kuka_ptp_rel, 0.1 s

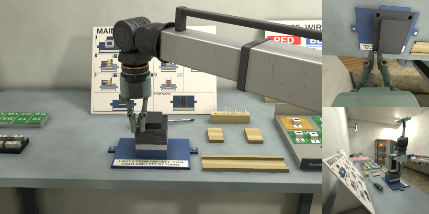R joints 38 93 165 165 0 -92 46, 674 -483 107, 0 0 -100, -99 -11 0, 8. Torso joints 608. Base. Camera 566 285 505, 6 -91 -41, -100 -6 -2

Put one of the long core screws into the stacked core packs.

GRIP(0.3)
